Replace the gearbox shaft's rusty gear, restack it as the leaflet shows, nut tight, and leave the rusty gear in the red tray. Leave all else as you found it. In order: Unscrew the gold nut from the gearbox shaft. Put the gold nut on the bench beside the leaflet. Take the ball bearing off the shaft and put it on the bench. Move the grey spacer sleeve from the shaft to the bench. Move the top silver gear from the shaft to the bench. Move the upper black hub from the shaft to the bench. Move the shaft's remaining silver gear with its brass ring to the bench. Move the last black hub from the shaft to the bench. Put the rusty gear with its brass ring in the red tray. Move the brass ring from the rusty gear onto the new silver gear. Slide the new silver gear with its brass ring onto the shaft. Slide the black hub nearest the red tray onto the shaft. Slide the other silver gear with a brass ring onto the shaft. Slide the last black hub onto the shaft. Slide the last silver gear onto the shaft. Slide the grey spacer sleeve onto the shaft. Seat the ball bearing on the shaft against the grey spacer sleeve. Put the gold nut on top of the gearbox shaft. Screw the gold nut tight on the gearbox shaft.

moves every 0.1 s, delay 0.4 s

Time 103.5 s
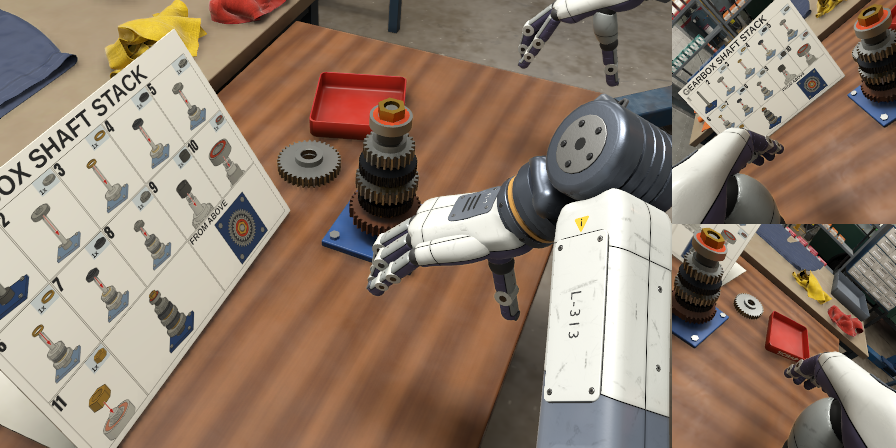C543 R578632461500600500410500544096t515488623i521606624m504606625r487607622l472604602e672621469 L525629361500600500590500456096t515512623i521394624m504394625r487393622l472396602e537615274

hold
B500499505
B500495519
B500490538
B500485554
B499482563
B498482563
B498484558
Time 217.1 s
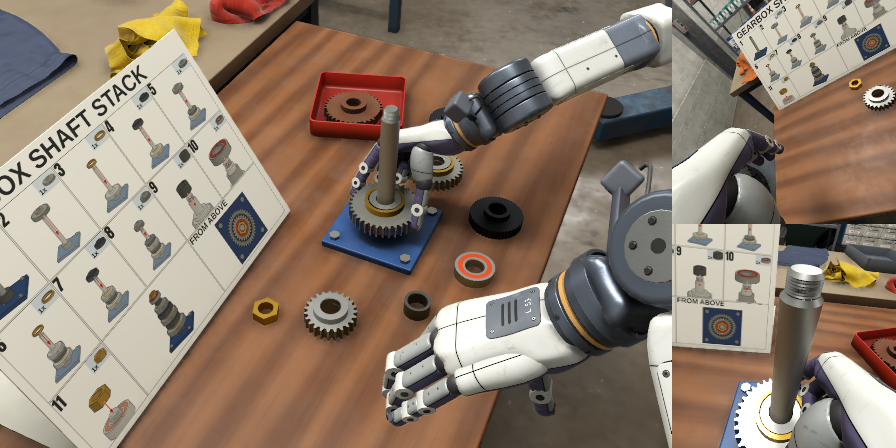C543 R516665431467587462425500566062t514494624i514597626m506545563r490543556l478541551e624620473 L526629332500600500599500483096t515512623i521394624m504394625r487393622l472396602e562615252

hold
R500497500
R501497500
hold
hold
hold
Rt503549497
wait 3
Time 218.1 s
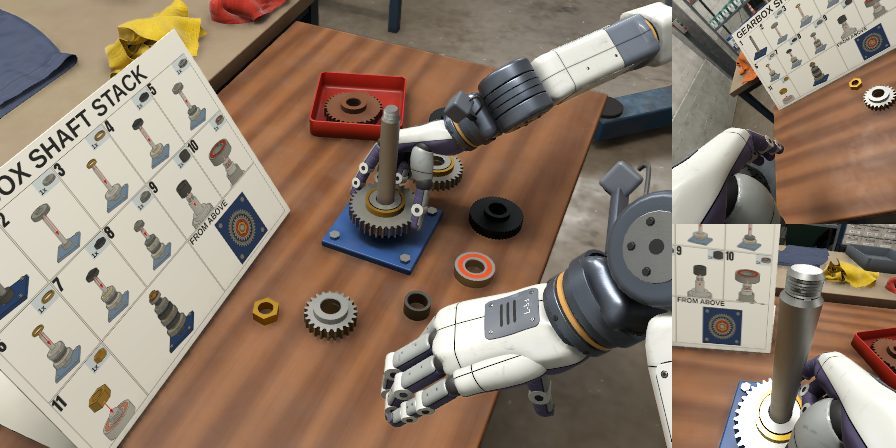C543 R516665430467587462425500566061t515495624i514597626m506545563r490543556l478541551e624620473 L526630332500600500599500483096t515512623i521394624m504394625r487393622l472396602e562615252

R501499500t503540500i502465500
Rt501515502i501487502
Rt500499500i500501500
Rt500497500i500502500
Rt500496499i500503499
Rt501496499i501505499m500499505r500498503l500499503
Ri501505498m500498507r500498506
R500502499i502506498m500498508r500498506l501497504
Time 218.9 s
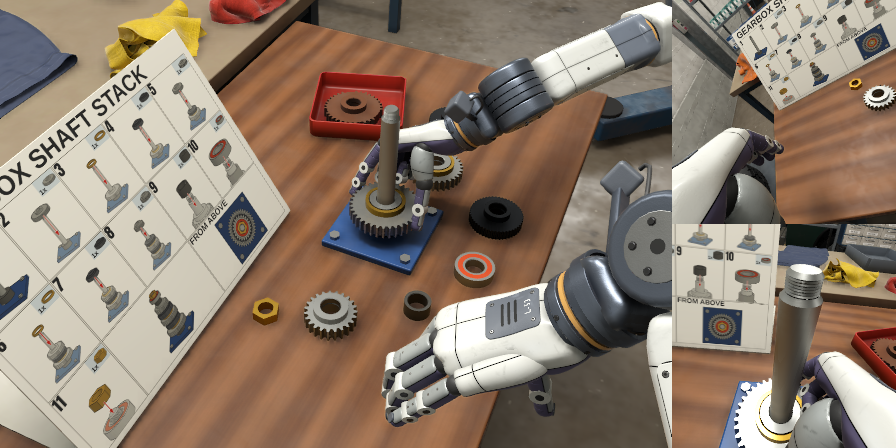C543 R516665430467587462425500566065t514492624i514600625m506545563r490543556l478541551e624620473 L526629332500600500599500483096t515512623i521394624m504394625r487393622l472396602e562615252

Ri500504499m500500506r500500503l501499504
Ri500503499m500501504r500500502l501499504
Rr500500502l500501503
Rr500500502l500500502
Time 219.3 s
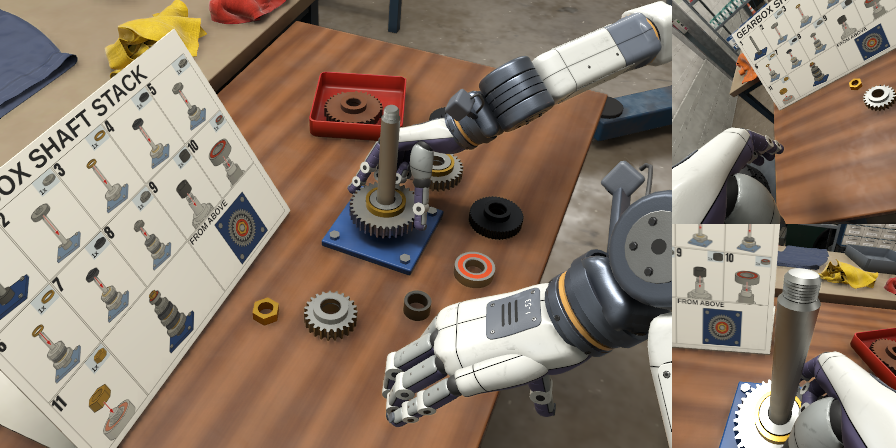C543 R516665430467587462425500566070t515488623i515603625m506543570r490540561l478540554e624620473 L526629332500600500599500483096t515512623i521394624m504394625r487393622l472396602e562615252

Rm500500501r500500502
Rr500500502l501500501
hold
hold
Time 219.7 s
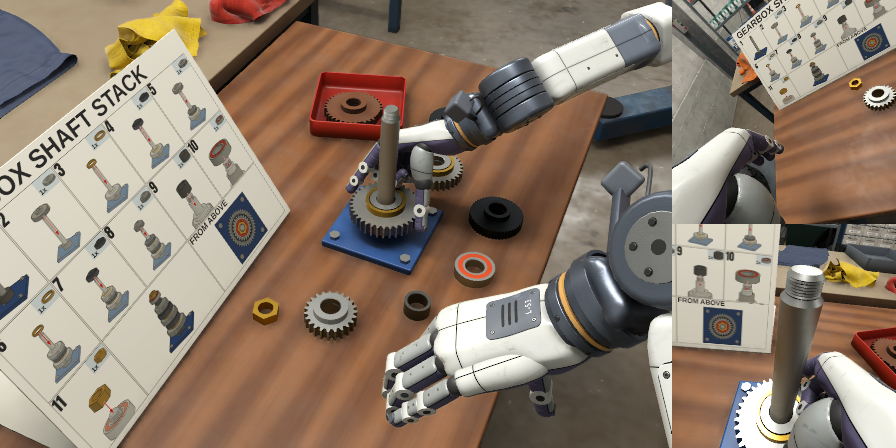C543 R516665430467587462425500566072t515487623i515606624m506544574r490540564l478539559e624620473 L526629332500600500599500483096t515512623i521394624m504394625r487393622l472396602e562615252

hold
hold
R500500501
hold
R499501501
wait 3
R500490500t500505501i500496501
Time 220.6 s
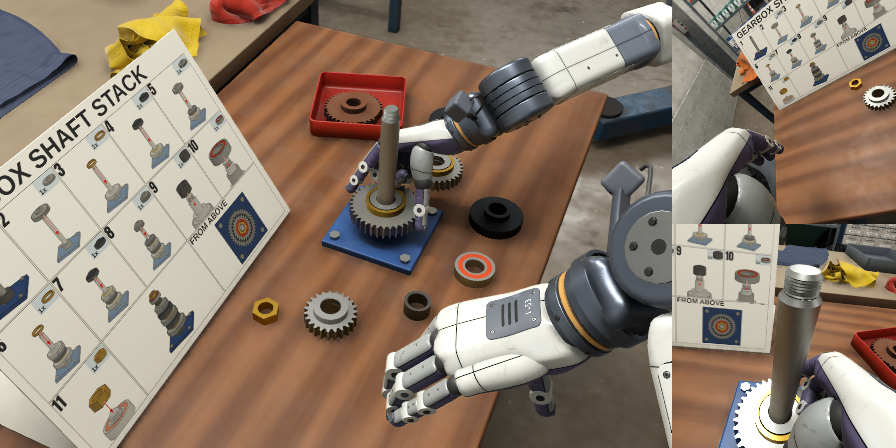C543 R516665431467587462425500566072t515487623i515606624m506544574r490540566l479539560e624620473 L526629332500600500599500483096t515512623i521394624m504394625r487393622l472396602e562615252

R502482503
R510482516500502501500t500506501i500493501
R520490532500504500500t500506502i500493502
R527495545500506500500t500515502i500485502m500500498r500500498l500500498
R528497549500506500500t500505501i500495501m500500499r501500500l500500499
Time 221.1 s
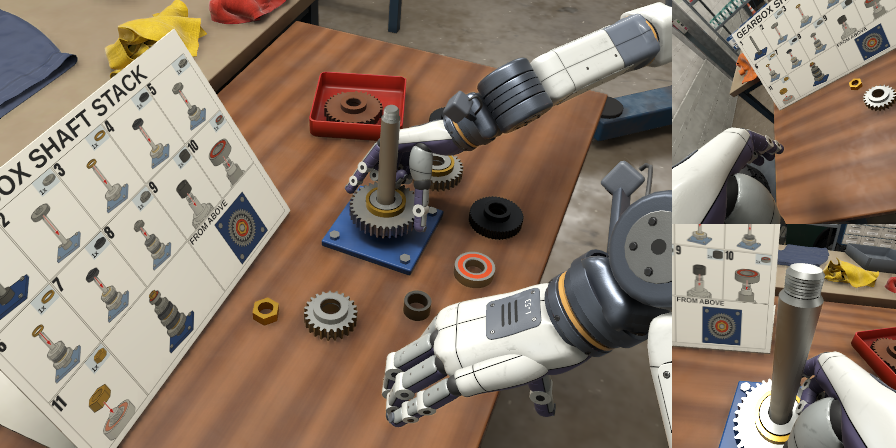C543 R516662431467587462425500566066t515491624i515602625m506544574r490540566l479539560e624619473 L526629332500600500599500483096t515512623i521394624m504394625r487393622l472396602e562615252

R527499549500506500500t500512501i500488501m500500498r500500498l500500498
R526500550500506500500t500493499i500507499m500500501r500500501l500500501
R526502551500506500500t500493498i500508498
R525503552500506500500t500492498r500500502
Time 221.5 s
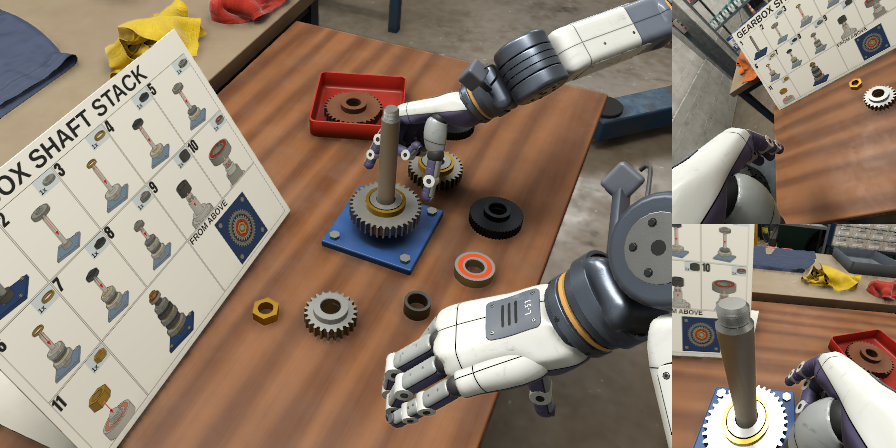C543 R524659444465587465429500570050t515502626i515590627m506544573r490540565l479539559e637615478 L526629332500600500599500483096t515512623i521394624m504394625r487393622l472396602e562615252

R525504552500506500500
R524505551500506500500i500501500
R523507549500506500500
R521508545500505500500
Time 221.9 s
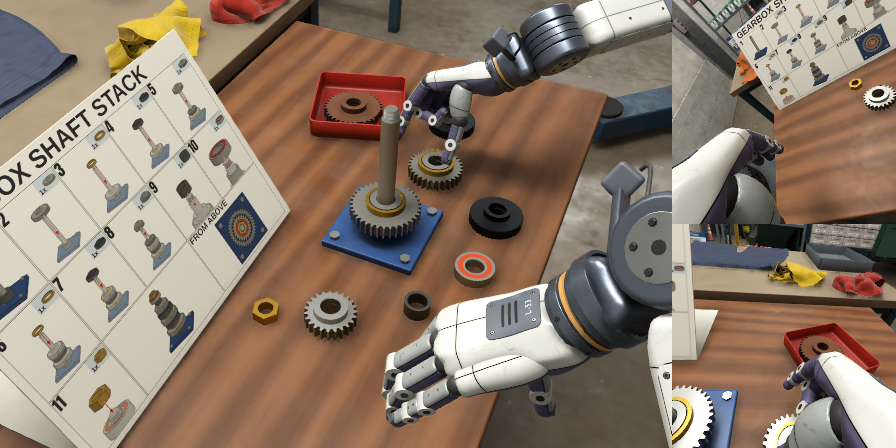C543 R535660466462586468435500576057t515497625i515596625m506544574r490540566l478539559e651609481 L526629332500600500599500483096t515512623i521394624m504394625r487393622l472396602e562615252

R517510536500504500500
R512510524500503500500
R506507512
hold
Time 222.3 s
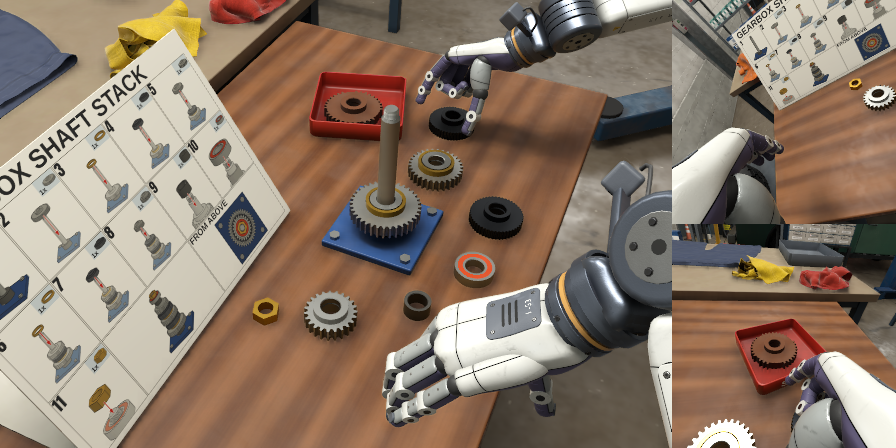C543 R543662483459586470441500580059t515497624i515597625m506544574r490540566l478539559e661605482 L526629332500600500599500483096t515512623i521394624m504394625r487393622l472396602e562615252

hold
hold
R500507499500501499500
R500513499
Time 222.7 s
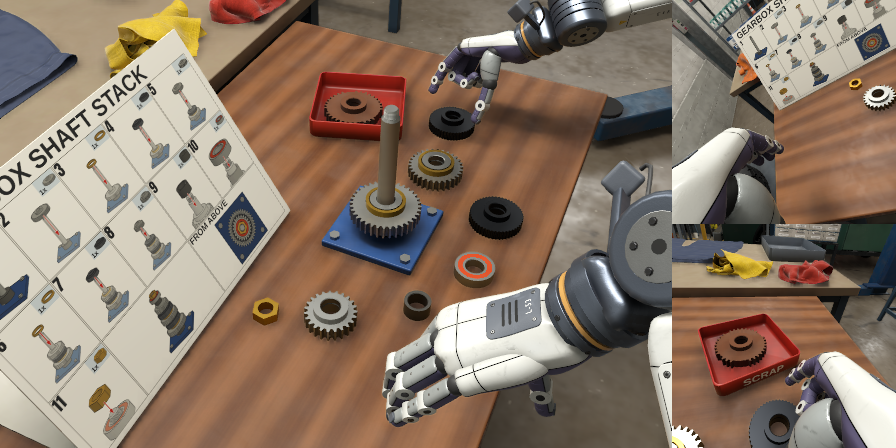C543 R548665492458586472443500582059t515497624i515597625m506544574r490540566l478539559e663604482 L526629332500600500599500483096t515512623i521394624m504394625r487393622l472396602e562615252

R500519500
R500518500
R500516500
R500512500
R500507500
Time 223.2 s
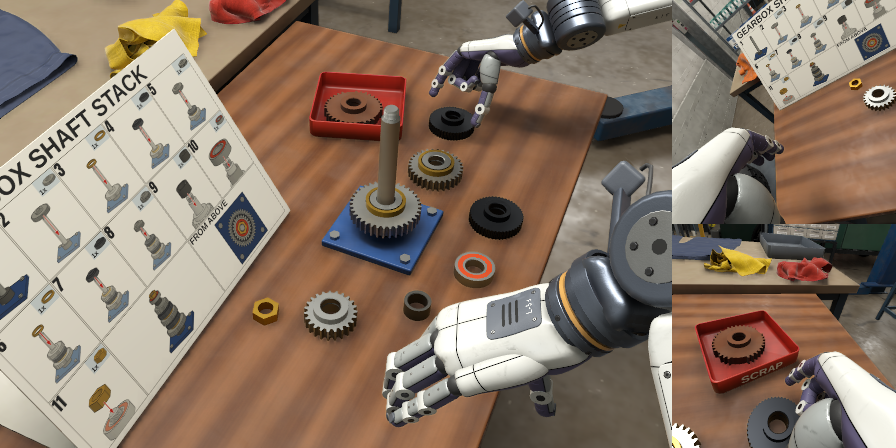C543 R548668492459587472444500583059t515497624i515597625m506544574r490540566l478539559e662605482 L526629332500600500599500483096t515512623i521394624m504394625r487393622l472396602e562615252

hold
hold
Rt500506500i500494500
Rt500512500i500488500
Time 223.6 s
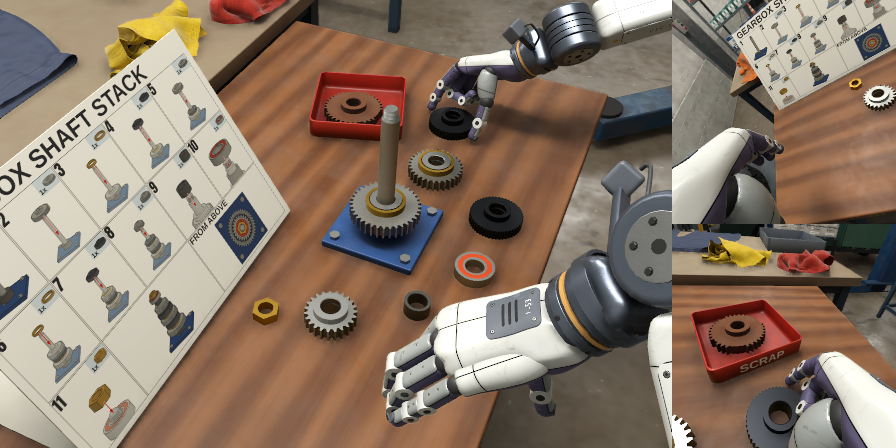C543 R548674492459587472444500583059t515497624i515597625m506544574r490540566l478539559e660606482 L526629332500600500599500483096t515512623i521394624m504394625r487393622l472396602e562615252

Rt500512500i500488500
Rt500511500i500490500
Rt500505500i500494500r500500499
Rt500515500i501484500m500500497r500500497l501500498
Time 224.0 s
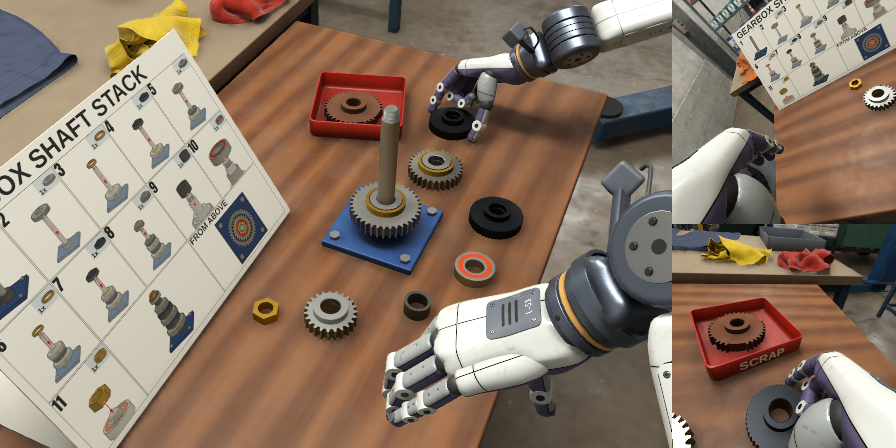C543 R548674492459587472444500583047t515504624i515589625m506544574r490540566l478539559e660606482 L526629332500600500599500483096t515512623i521394624m504394625r487393622l472396602e562615252

Rt501525498i502474498
Rm500500497r500500497l501500497
Rt501527497i502472497m500500497r500500497
Rm500500497r500500497l501500498
Rm500500497r500500497l500500498
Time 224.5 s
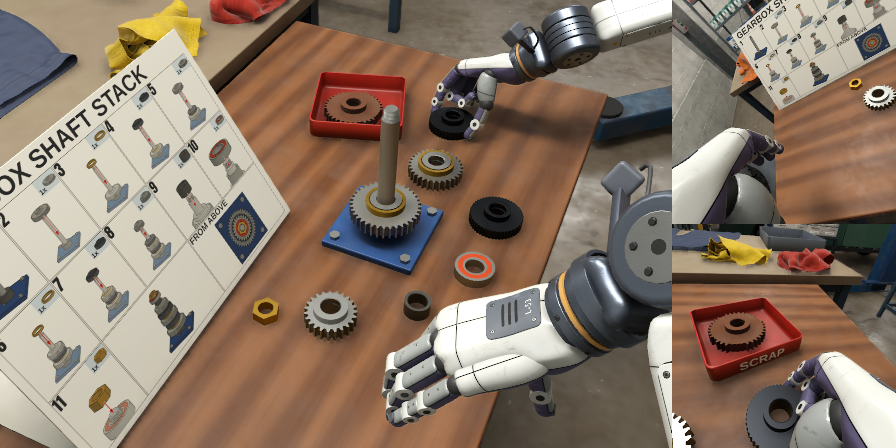C543 R548674492459587472444500583044t515507625i515587625m506544572r490540564l479539558e660606482 L526629332500600500599500483096t515512623i521394624m504394625r487393622l472396602e562615252

hold
Rm500500497r500501497l500500498
hold
R500496500m500500497r500501498l500501498
R500488500
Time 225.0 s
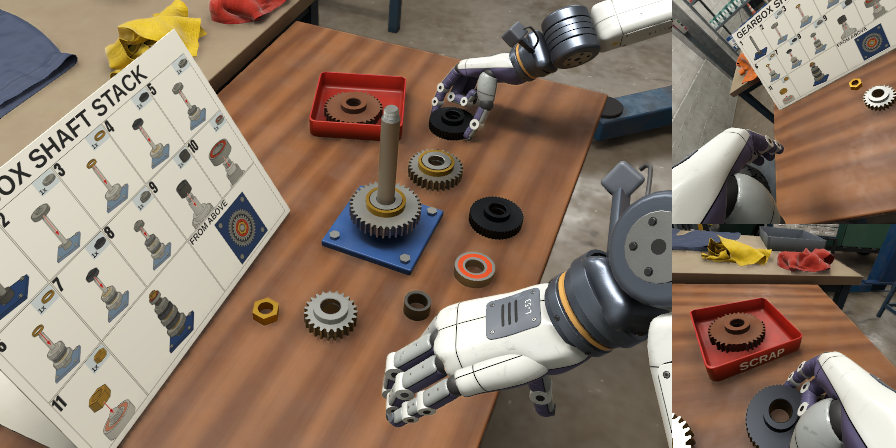C543 R548674492459587472444500583044t515507625i515587626m506544567r490540559l479539554e660606482 L526629332500600500599500483096t515512623i521394624m504394625r487393622l472396602e562615252

R498476497500499500500
R495464491500498501500t503527497m500501498r499501499l500501499
R491456482500497501500
R487454473500496500500
R482455466500495500500t504527497r500502499l500501499
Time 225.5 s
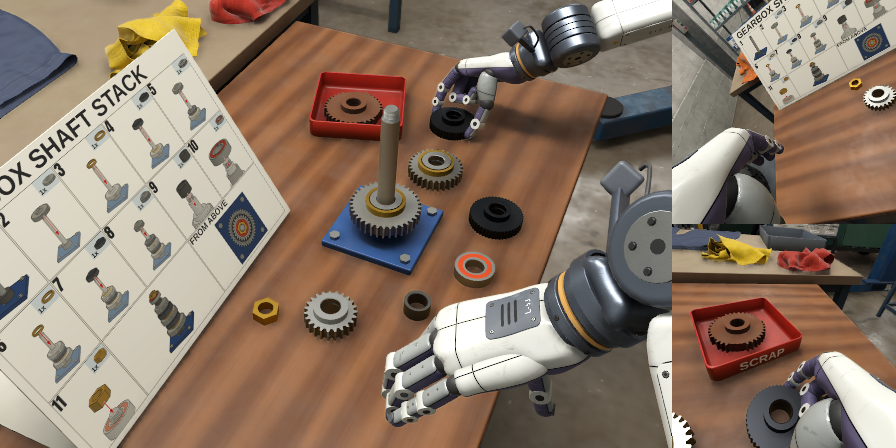C543 R548672492459587472444501583044t514507624i515587626m506544564r490541557l478540552e661606482 L526630332500600500599500483096t515512623i521394624m504394625r487393622l472396602e562615252

R480457462500495500500
R480458460500495500500e479502500
R480460460500495500500e474500499
R479460459500495501500
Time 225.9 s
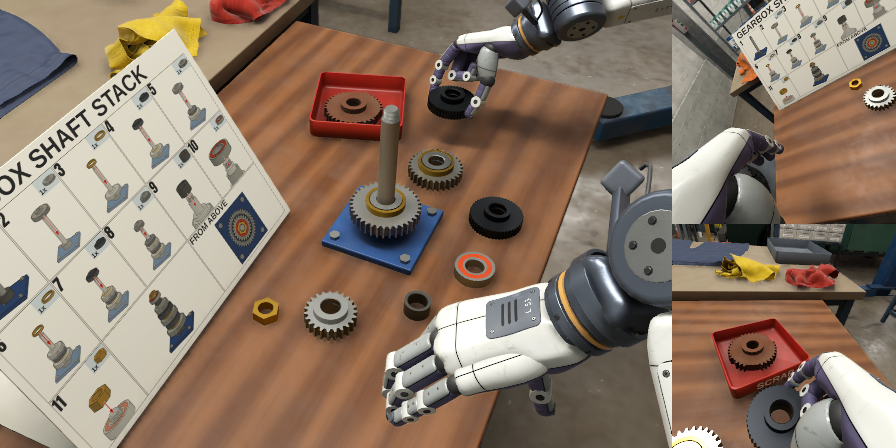C543 R544656484460587470441501580044t514507624i515587626m506545562r490542557l478541551e660605482 L526629332500600500599500483096t515512623i521394624m504394625r487393622l472396602e562615252

R479462459500495501500
R479463458500495500500
R478464457500495500500
R477466456500495500500
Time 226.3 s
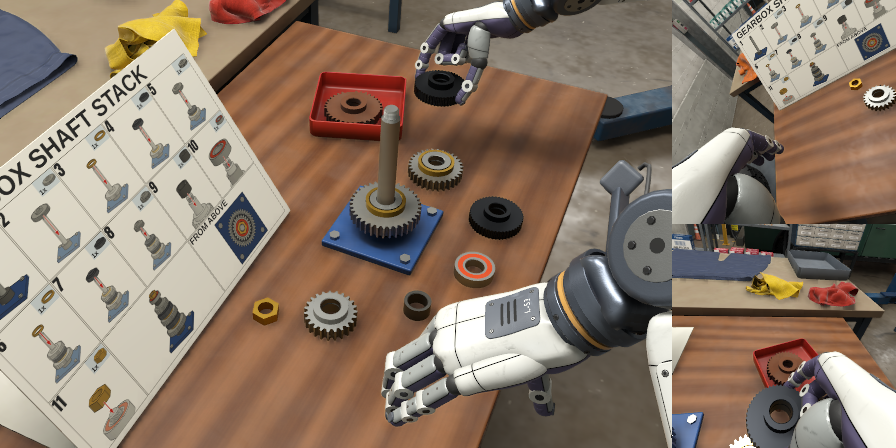C543 R534639466462587467435500576044t514507625i515587626m506545562r490543556l478542551e650605482 L526629332500600500599500483096t515512623i521394624m504394625r487393622l472396602e562615252

R477469455500495500500
R478473455500495500500
R480481459500495500500
R484492468
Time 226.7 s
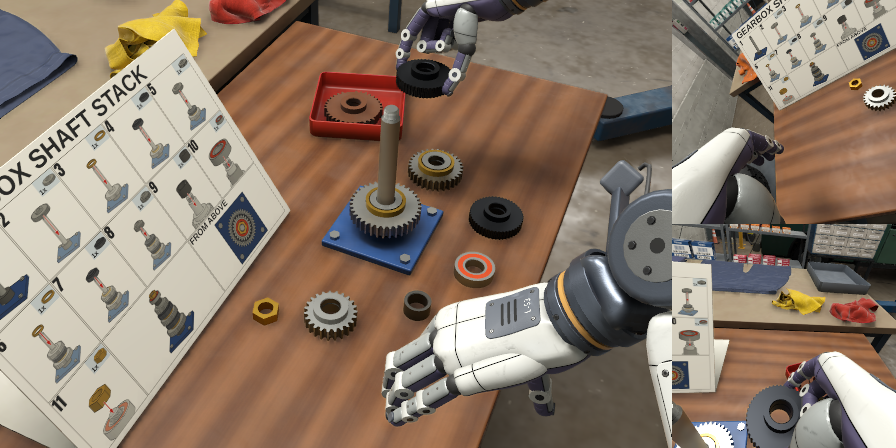C543 R527627452464587465430500572044t515507625i515587626m506545562r490543556l478542551e635606479 L526629332500600500599500483096t515512623i521394624m504394625r487393622l472396602e562615252

R490504479500498500500
R495509489500498501500
hold
hold
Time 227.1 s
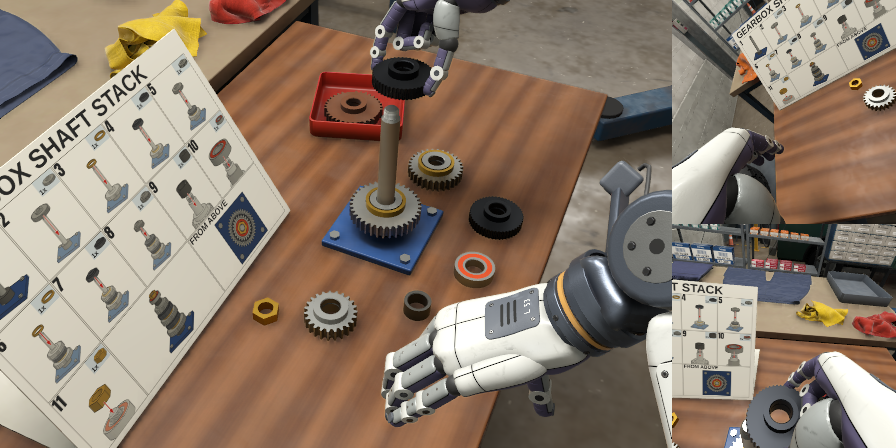C543 R517618433467587463425500567044t515507625i515587626m506545562r490543556l478542551e621605474 L526630332500600500599500483096t515512623i521394624m504394625r487393622l472396602e562615252

hold
hold
hold
hold
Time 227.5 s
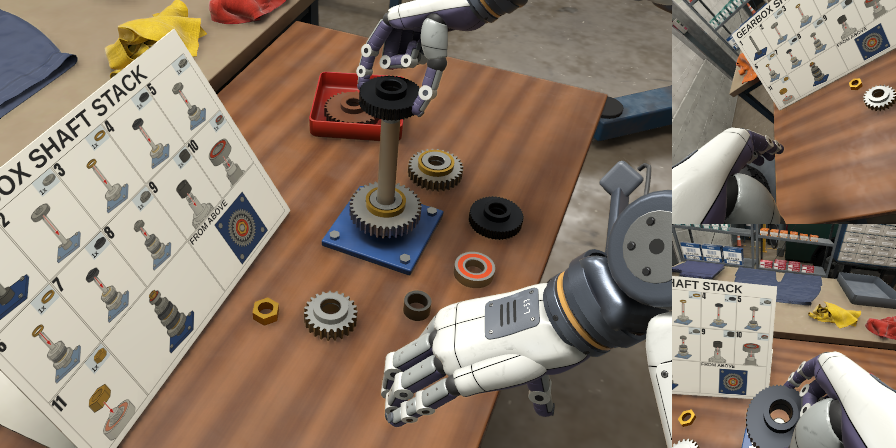C543 R516621431467587462424500565044t515507625i515587626m506545562r490543556l478542551e619606473 L526629332500600500599500483096t515512623i521394624m504394625r487393622l472396602e562615252

R501504500t504536493i504464493
R501510500t504538492i504462492
R501515500t504539493
R501515500
R501516500
R501519500e503503501
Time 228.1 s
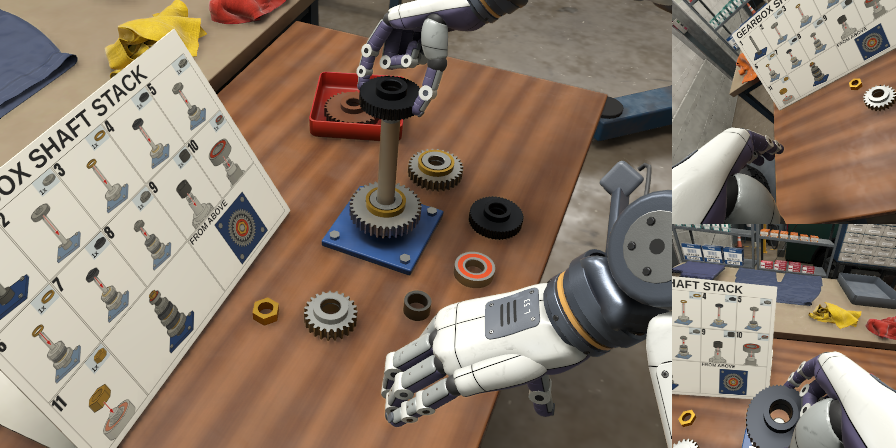C543 R516623430467587462424500565043t515507624i515587626m506545562r490543556l478542551e620607473 L526629332500600500599500483096t515512623i521394624m504394625r487393622l472396602e562615252

R500529500
R499533500
R500537500
R500538500
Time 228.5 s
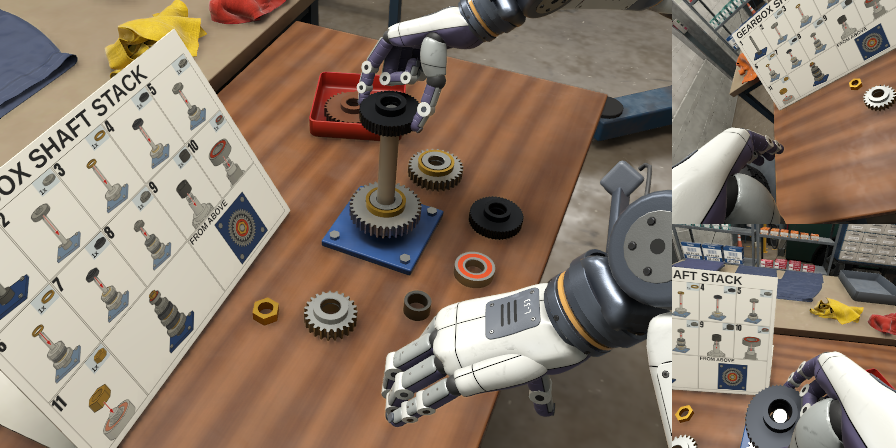C543 R516630430467587462424500565044t516507625i515586625m506545562r490543556l478542551e621609473 L526629331500600500599500483096t515512623i521394624m504394625r487393622l472396602e562615252

R500537500
R500540500
R499540499t501539492
R499534499
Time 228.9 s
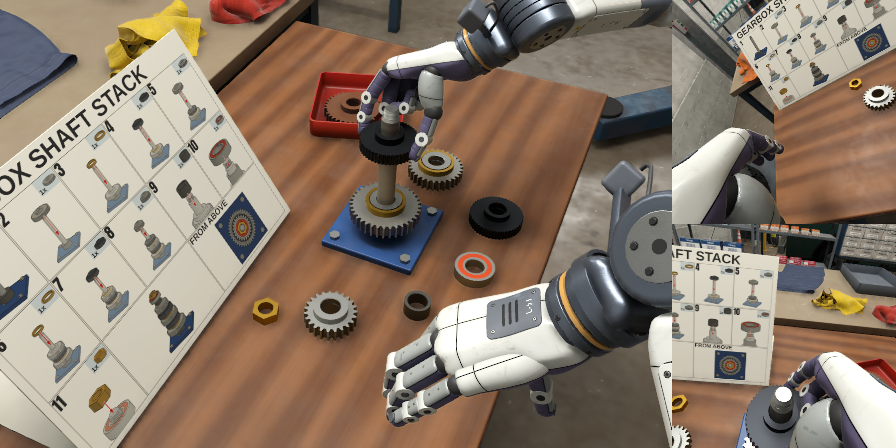C543 R516641430467586462424499565044t516506625i515586625m506545562r490543556l478542551e623613474 L526629332500600500599500483096t515512623i521394624m504394625r487393622l472396602e562615252

R499527499
R499520499
R499513499
hold
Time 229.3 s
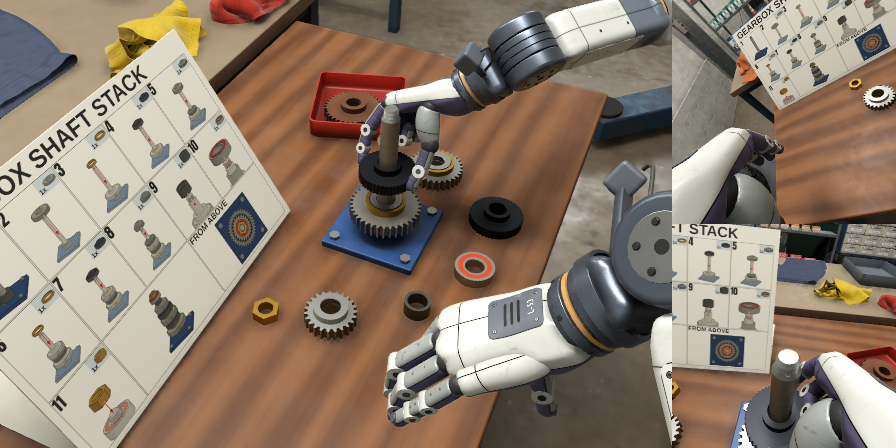C543 R516654431466586462424499565044t517506625i515586625m506545562r490543556l478542551e624618473 L526629332500600500599500483096t515512623i521394624m504394625r487393622l472396602e562615252

hold
Rt500539492
hold
R499506500t501544490i504459490
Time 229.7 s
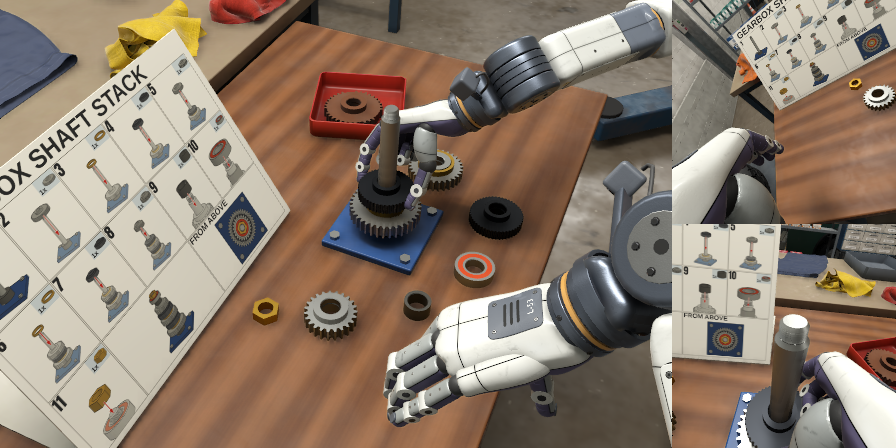C543 R516658431466586462424499565044t516506624i515586625m506545562r490543556l478542551e624619473 L526629332500600500599500483096t515512623i521394624m504394625r487393622l472396602e562615252

R500508500t502545490i505458490
R500510500
R500511500
R499510499
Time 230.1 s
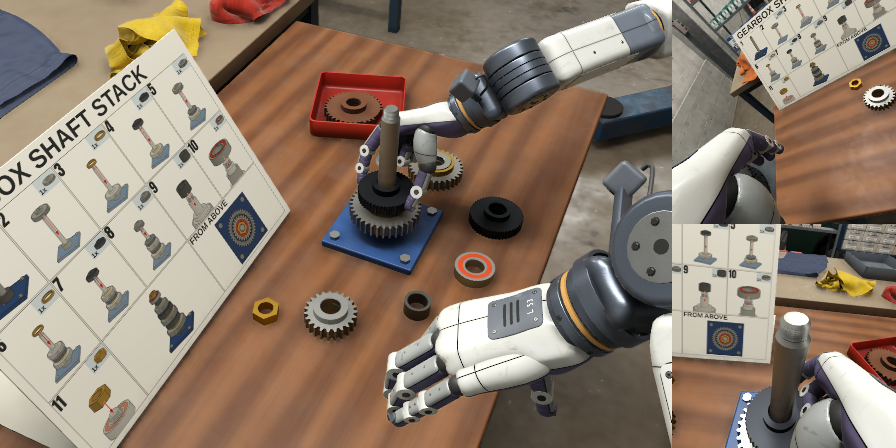C543 R516658430466586462424499565044t515506624i515586625m506545562r490543556l478542551e624619473 L526629332500600500599500483096t515512623i521394624m504394625r487393622l472396602e562615252

hold
hold
R498504499t504545490i500457489
R499500499t503534495i500467494
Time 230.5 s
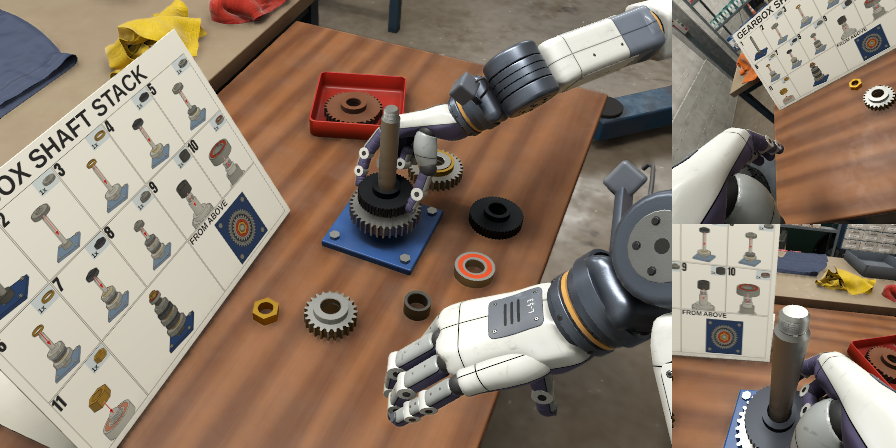C543 R516659431466586462424499565044t515507624i520586626m506545562r490543556l478542551e625620473 L527629332500600500599500483096t515512623i521394624m504394625r487393622l472396602e562615252

R499500499t501512500i500488500
R499500499t500499500i502501500
Rt500497500i501503500
Rt500496500i501505500
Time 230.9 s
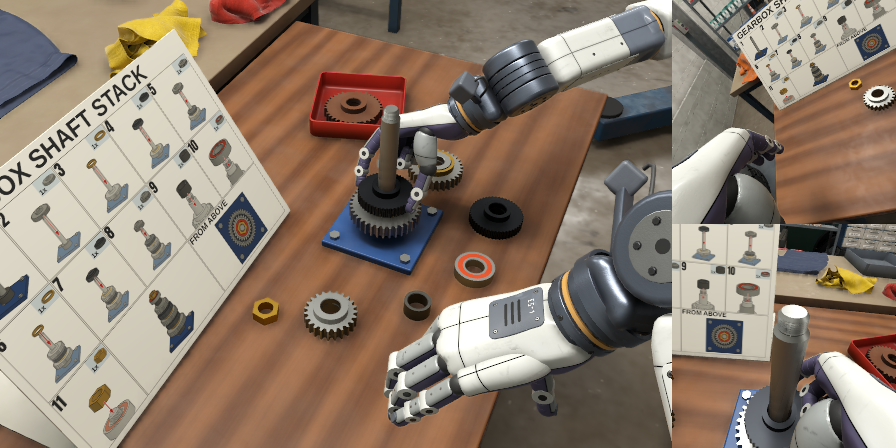C543 R516659431467587462424500565044t515506624i518586626m506545562r490543556l478542551e624619473 L526629332500600500599500483096t515512623i521394624m504394625r487393622l472396602e562615252

Rt501489500i499512500m500499505r500498504l501498503
Rt500491500i497509500m500498507r500499503l500499503
Rt500496500i497503500m500498508r500498507l501498506
Rt500501500i497499500m500500506r500499504l500499504
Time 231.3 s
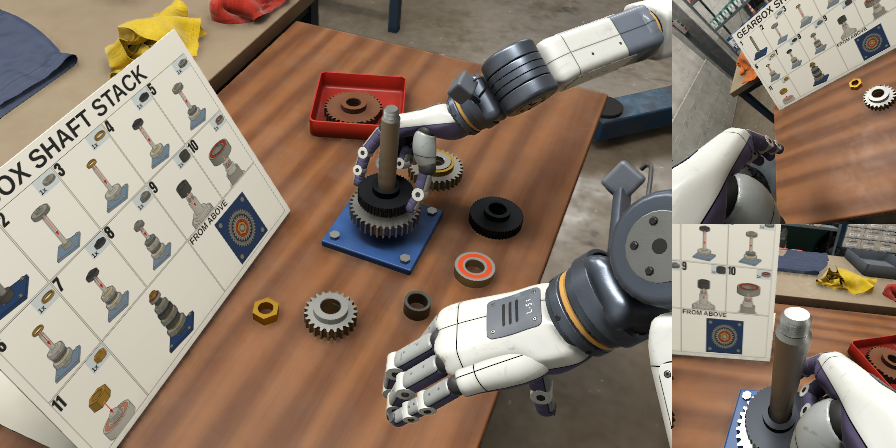C543 R516659430467587462424500565049t515503624i519589626m506545562r490543556l478542551e624619473 L526629332500600500599500483096t515512623i521394624m504394625r487393622l472396602e562615252

Rm500501505r500500504
Rt500501500r500500502l500500502
Rr500500502
Rr500500502l501500502
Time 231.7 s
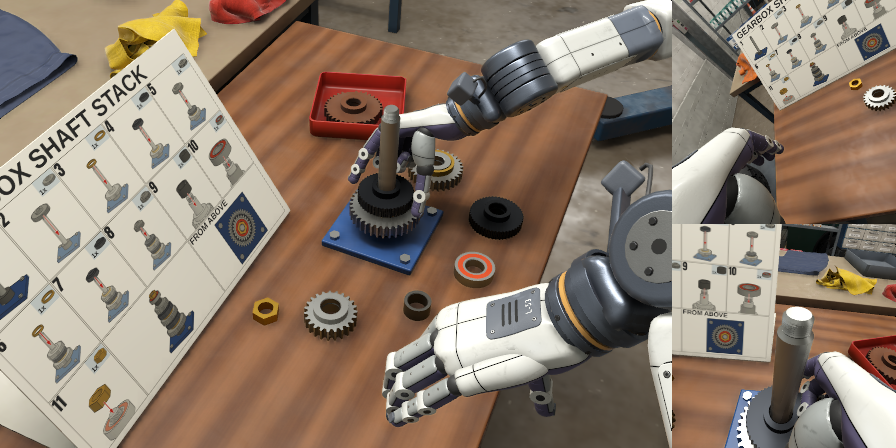C543 R516659430467587462424500565060t515496625i516597626m506543572r490541562l478540557e624619473 L526629332500600500599500483096t515512623i521394624m504394625r487393622l472396602e562615252

Rr500500502
R500495500r500499501
R500486500
R503482505t500497500i500503500
R508486513
R516495524
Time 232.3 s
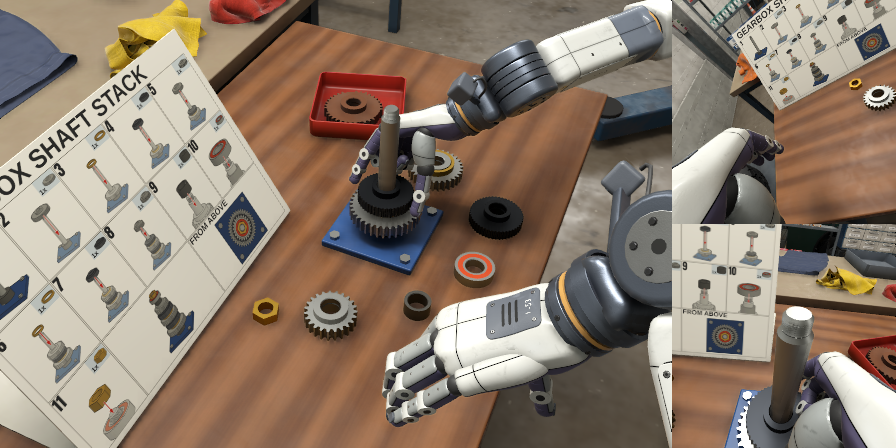C543 R516659430467587462424500565059t515496625i515598626m506544574r490541566l479539559e624619473 L526629332500600500599500483096t515512623i521394624m504394625r487393622l472396602e562615252

R523503534t500499500
R528509540
R530511543
R529514542
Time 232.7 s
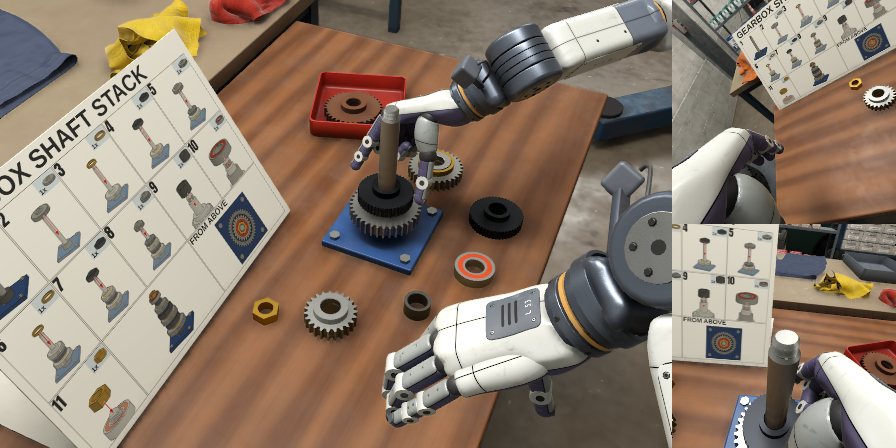C543 R518654433467587463424500565063t515493624i515599626m506544574r490540566l479539559e628616475 L526629331500600500599500483096t515512623i521394624m504394625r487393622l472396602e562615252

R527516541
R523517534
R516516524
R509513513
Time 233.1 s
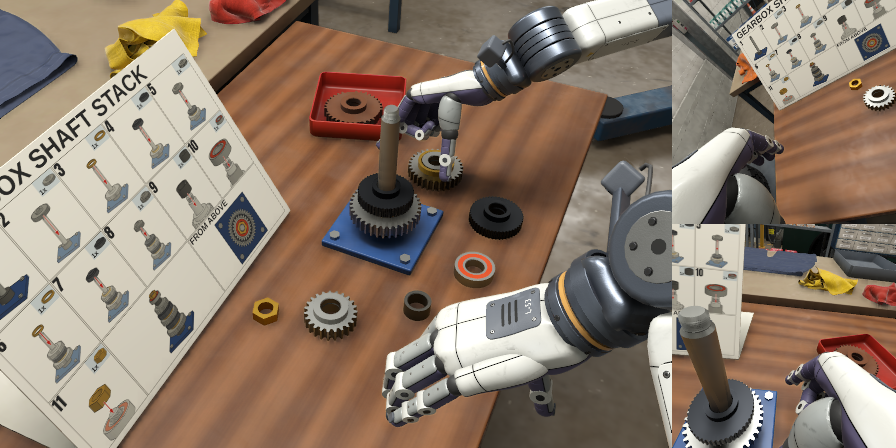C543 R530658451467587462424500565064t515493624i515599626m506544574r490540566l479539559e644612480 L526629332500600500599500483096t515512623i521394624m504394625r487393622l472396602e562615252

hold
R501502501
hold
hold
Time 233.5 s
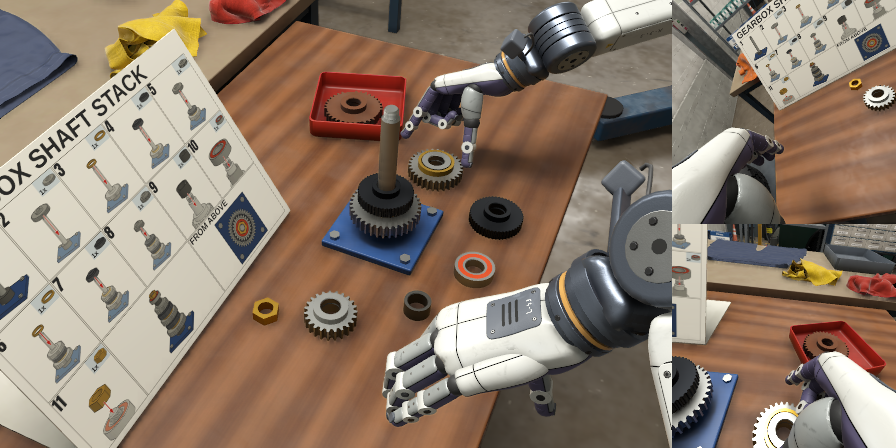C543 R537664461467587462424500565064t515493624i515599626m506544574r490540566l479539559e652610481 L526629332500600500599500483096t515512623i521394624m504394625r487393622l472396602e562615252

R500507500500501499500
R500514500
R500519500
R500519501
R500517500
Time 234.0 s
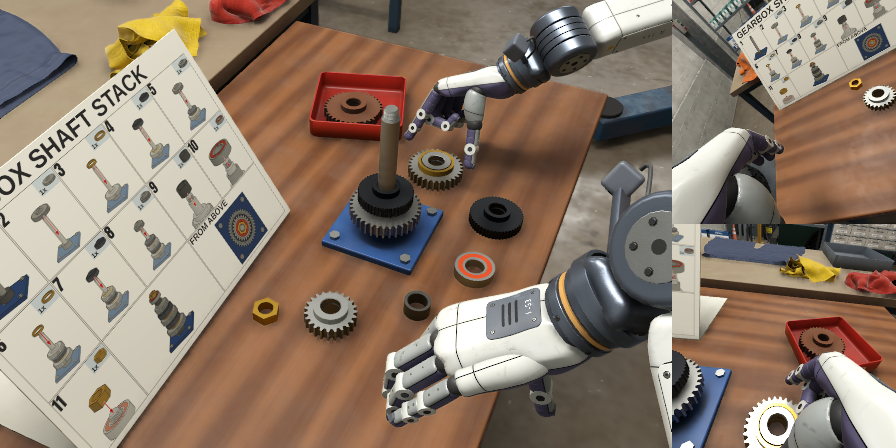C543 R538664462467587462424500565064t515493624i515599626m506544574r490540566l479539559e653610481 L526629332500600500599500483096t515512623i521394624m504394625r487393622l472396602e562615252

R500513500
R500507500
hold
hold
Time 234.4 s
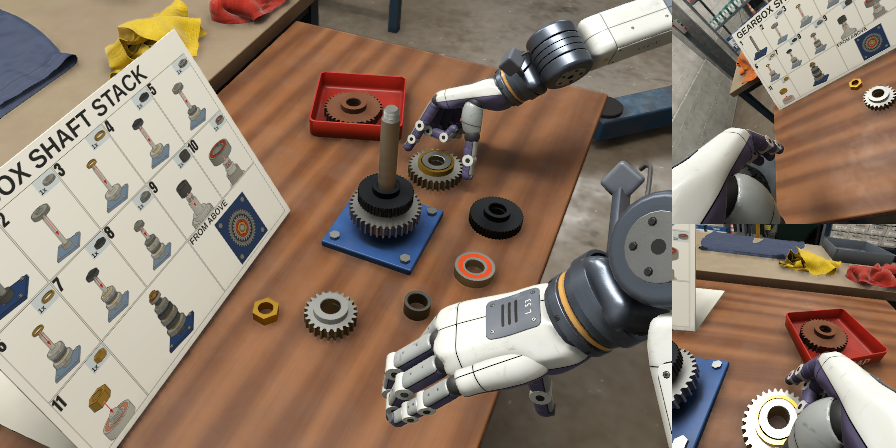C543 R538671462468587463425500566064t515493624i515599626m506544574r490540566l479539559e651612481 L526629332500600500599500483096t515512623i521394624m504394625r487393622l472396602e562615252

Rt500505500i500498500
Rt500511500i500492500
Rt500511500i500493499
Rt500510499i500507498
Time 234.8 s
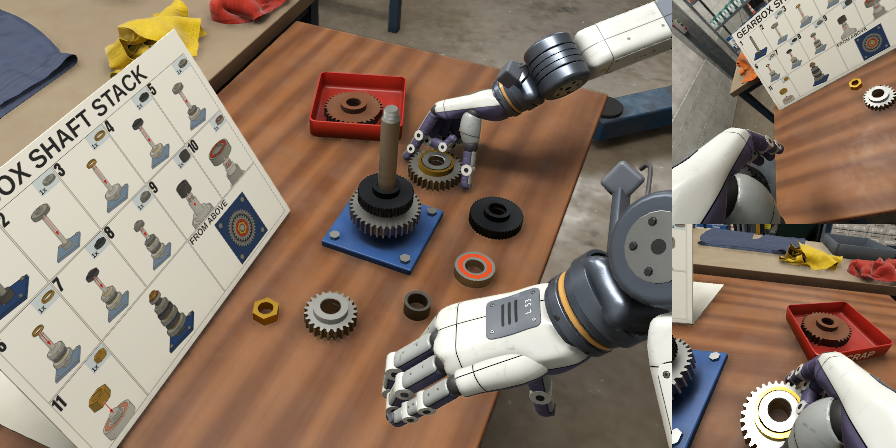C543 R538674462467587463425500566064t515493624i515599626m506544574r490540566l479539559e651613481 L526629332500600500599500483096t515512623i521394624m504394625r487393622l472396602e562615252

Rt500503500i500501500
Rt501514501i501487502m500500498r500500498l500500498
Rt501525499i501471501m500500497r500500497
Rt501529498i501470500m500500497r500500497l501500497
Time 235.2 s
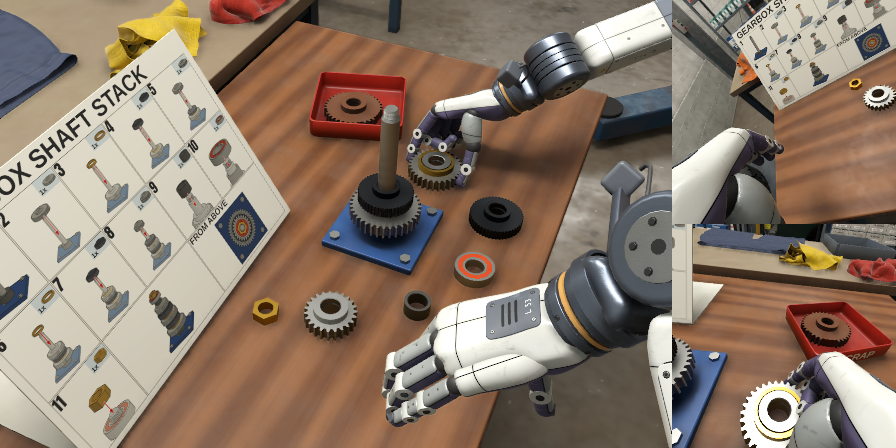C543 R538674462468587463425500566052t515503624i515597626m506544574r490540566l479539559e651613481 L526629332500600500599500483096t515512623i521394624m504394625r487393622l472396602e562615252

Rt502531497i502470499m500500497r500500497
Ri502471498m500500497r500500497l501501498
Rm500500497r500500497l500500498
Rm500500497r500500497l500500498
